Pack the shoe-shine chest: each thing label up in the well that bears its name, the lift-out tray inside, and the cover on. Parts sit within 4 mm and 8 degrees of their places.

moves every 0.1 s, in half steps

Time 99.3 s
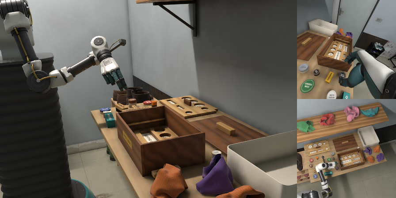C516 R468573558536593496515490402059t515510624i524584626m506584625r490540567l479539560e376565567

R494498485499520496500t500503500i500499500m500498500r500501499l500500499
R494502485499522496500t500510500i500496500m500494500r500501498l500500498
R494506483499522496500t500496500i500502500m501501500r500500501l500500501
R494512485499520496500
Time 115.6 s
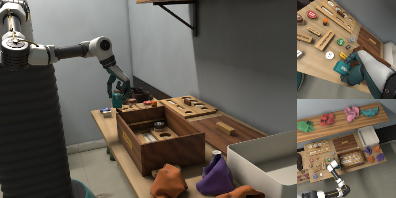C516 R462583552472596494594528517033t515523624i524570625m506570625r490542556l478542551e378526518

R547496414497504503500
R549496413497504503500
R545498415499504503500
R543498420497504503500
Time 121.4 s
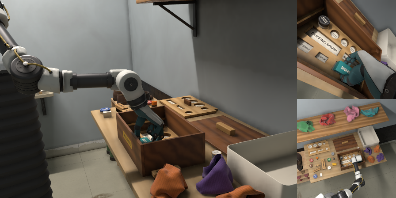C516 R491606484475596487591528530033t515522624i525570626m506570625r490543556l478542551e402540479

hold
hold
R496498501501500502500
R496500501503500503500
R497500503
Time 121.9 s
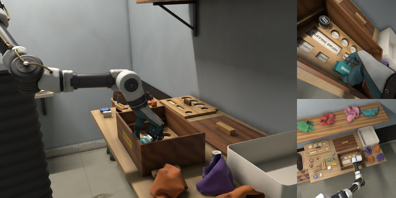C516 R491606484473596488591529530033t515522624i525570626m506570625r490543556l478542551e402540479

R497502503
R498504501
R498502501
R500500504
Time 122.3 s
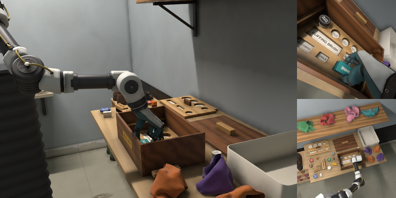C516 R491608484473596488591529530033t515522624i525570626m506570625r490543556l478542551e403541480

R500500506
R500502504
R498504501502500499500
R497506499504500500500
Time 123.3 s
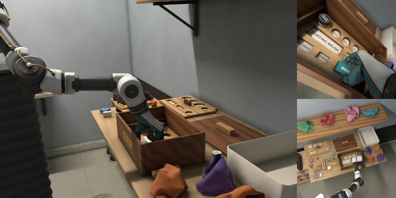C516 R491611484473596490591528531033t515522624i525570626m506570625r490543556l478542551e404541482

Rt500504500i500498500m500498500
Rt500499500i500501500m500501500
Rt500497500i500503500m500503500
Rt500496500i500505500m500505500
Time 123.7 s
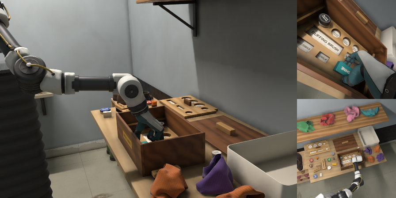C516 R491611484473596491591528531036t515520625i524570625m506571625r490543556l478542551e404541482

Rm500504500
Ri500505501
Ri501506501m500502500
Rm500502500
Ri501507500
R501496502
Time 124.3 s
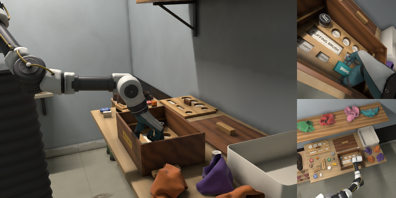C516 R491610484473596490591529531042t515517625i524573625m506575625r490543556l478542551e404541482

R499484503i501508500
R499470503t500501500
R500450504i500501500r500499502l500499501
R499434509499498498500i499497500r500498506l501498505
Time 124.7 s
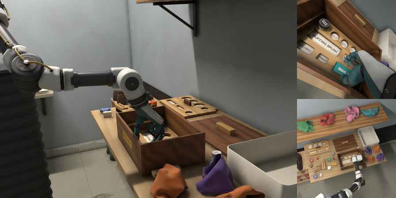C516 R491605484473596490591529531045t515517625i525579625m506576625r490543556l478542551e403539479

R498420522499496498500r500499504l500499503
R499414537500494496500i499497500r500498504l501498505
R501424559499490492500r500499505l501499504
R502444578496488491500l501499504
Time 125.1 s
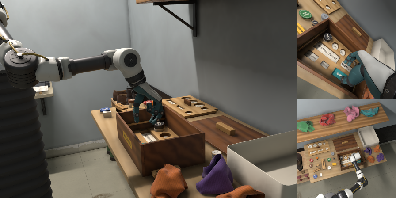C516 R492587494479597487590524536043t515518625i524576625m506576625r490540563l479539558e402534472

R503468595498486488500r500501503
R504486603497482486500r500500502l500500501
R503496595498482488500
R502498578498486490500
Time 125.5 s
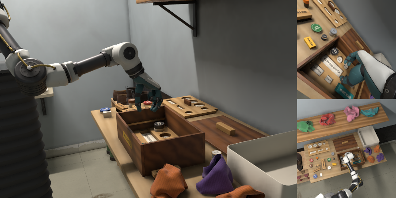C516 R493585515490598484587517547043t515518625i524576625m506576625r490540566l479539559e403544484

R499496543
R497496516499498498500
hold
R497498499
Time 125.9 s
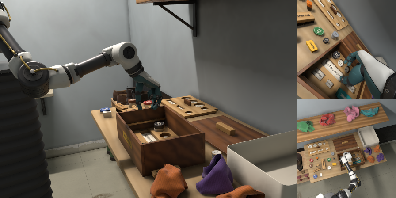C516 R493585518492598483586516548043t515518625i524576625m506576625r490540566l479539559e403547489

hold
hold
hold
R498498501
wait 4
R497494503e502504493
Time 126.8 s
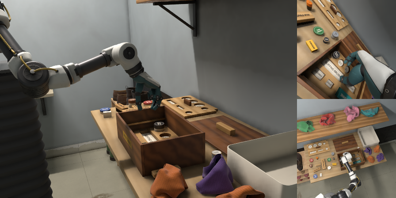C516 R493585518491598483586516548043t515518625i524576625m506576625r490540566l479539559e403547488

Re507510489
Re508516486
R500494500e511518483
R500494500e511516483
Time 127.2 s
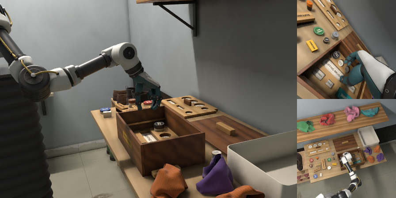C516 R493585518492598483586516548043t515518625i524576625m506576625r490540566l479539559e404550486

Re510516486
R498494501e508510488
Re504506492
hold
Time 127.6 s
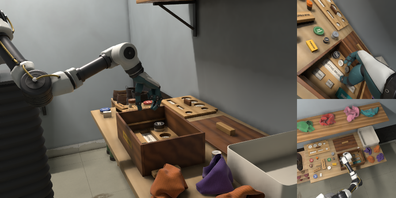C516 R493585518492598483586516548043t515518625i524576625m506576625r490540566l479539559e405553484

hold
hold
hold
R500498530500494496500t500502500i500499500m500499500
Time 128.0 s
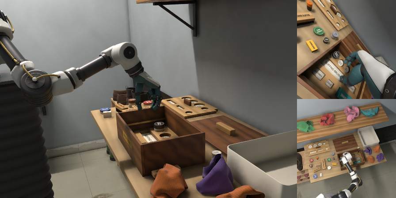C516 R493585518492598483586516548043t515518625i524576625m506576625r490540566l479539559e405553484

R502498561499488492500t500505499i499498500m500498500
R502498585498486488500t500501500i499500500m501500500
R502498596499484485500i500499500m500499500
R500496598499482485500
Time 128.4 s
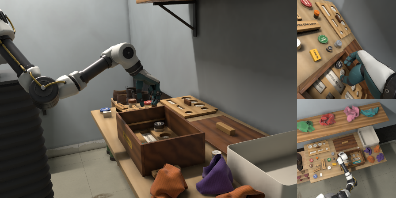C516 R495585534501598482582509557040t515520624i523575625m507575625r490540566l479539559e405562500

R502496597499482485500
R503498599501482487500
R501498600501480487500
R501498600501480485500
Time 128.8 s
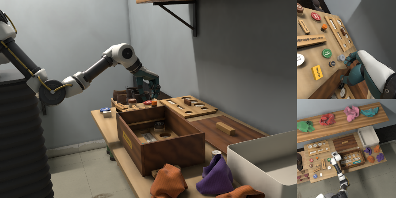C516 R496585553512598483575502566040t515519625i524574625m506574625r490540566l479539559e404567521

R501498600501480485500
R502496597503480484500
R502496597503480486500
R502498597503480486500
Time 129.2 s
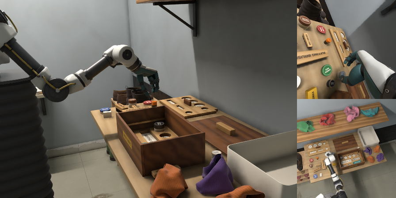C516 R498585578526596488562493578040t515519625i524574625m506574625r490540566l479539559e402567539

R502498597503480486500
R502502597503480486500
R502506597505480485500
R501516594506480487500
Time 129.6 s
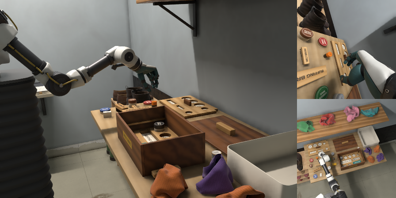C516 R499586600537593495548485586040t515519625i524574625m506574625r490540566l479539559e400563552

R500526592506480487500
R500540581504482488500
R500552564505486490500
R500556540504492494500
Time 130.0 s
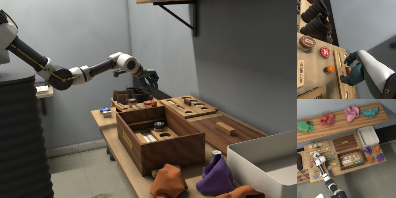C516 R500595618545589503535479591040t515519625i524574625m506574625r490540566l479539559e400559560

R499548520503496497500
R498528505
hold
hold
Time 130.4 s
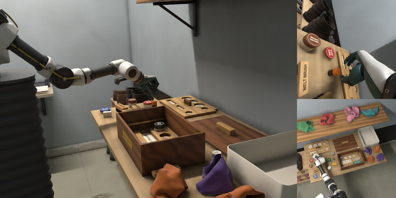C516 R501602620546589505533478592040t515519625i524574625m506574625r490540566l479539559e401558561

hold
R496512500
R496528500
R497532499
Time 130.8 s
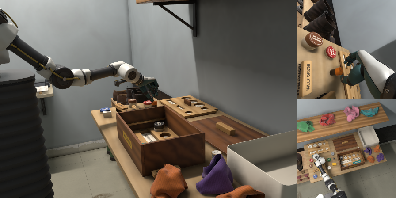C516 R500604620546589505533478592040t515519625i524574625m506574625r490540566l479539559e401558560

R498530501
R498528501
R497526499
R497514499
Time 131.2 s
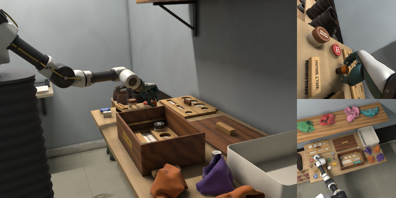C516 R500612620546589505533478592040t515519625i524574625m506574625r490540566l479539559e402557561

R496502501
hold
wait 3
Rt500513500i500488500m500488500
hold
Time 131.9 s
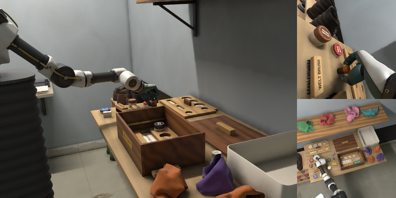C516 R500613620546589505533478592029t515525625i524568626m506568625r490540566l479539559e402557561

Rt500513500i500488500m500488500
Rt501503498i499499499m500499499
Rt501509497i499499499m500498498r500501498l500500498
Rt502515495i499497498m500495497r500500497l501500497
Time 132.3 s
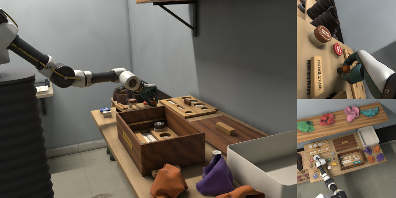C516 R500613620546589505533478592023t515528624i524565625m506566625r490540565l478539558e402557561

R497486499t501514496i499495498
R497470499t501514496i499493498m500492497r500500497l501501497
R499450496r500500497
R500432489498502501500l500500498
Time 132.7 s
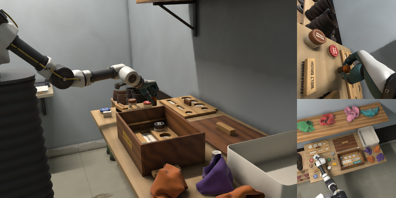C516 R500606619546589505533478592021t515529624i524565625m506566625r490540561l479540555e401558560

R501420474498504501500t500513497r500500497l500500498
R505412456500506500500
R508418435500508500500r500501497l500501498
R510432417500510500500
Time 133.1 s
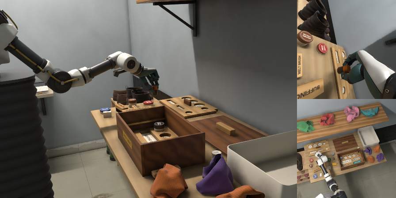C516 R502590610546589503537478590021t515529624i524564625m506565625r490540559l479540553e400562555

R512452406500512500500
R513470399500514500500t500514496r500501498l500501499
R515482396498514501500
R515490396498514501500
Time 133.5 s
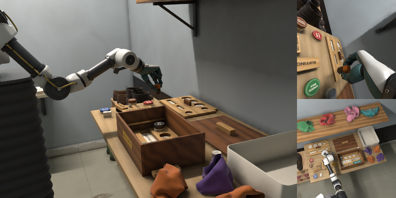C516 R505583585546589497547478586021t515529624i524564625m506565625r490542556l478541552e402566541

R513494397500514500500r500502499l500501499
R512496395500514500500
R514496394500516500500
R514496394500516500500
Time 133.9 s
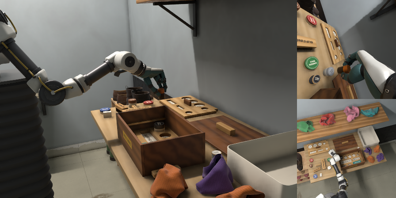C516 R509583562545589493556478580021t515529624i524564625m506565625r490543556l478542551e403567523

R513496393500514500500
R513494393500514500500
R514496394498514501500
R514496394498514501500
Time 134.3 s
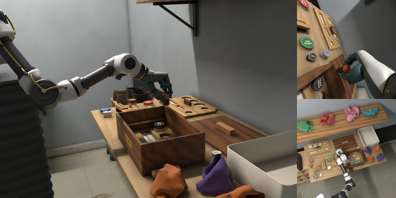C516 R512583538544589487564479573021t515529624i524564625m506565625r490543556l478542551e404564502

R514496394500514500500
R514496394499514498500
R513496393499516498500
R512496395500516500500
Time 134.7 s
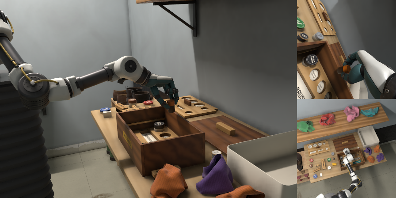C516 R516583514543589483572478566021t515529624i524564625m506565625r490543556l478542551e403555485

R512500395500514500500
R515506396500514500500
R515516396500514500500
R512530401497512499500
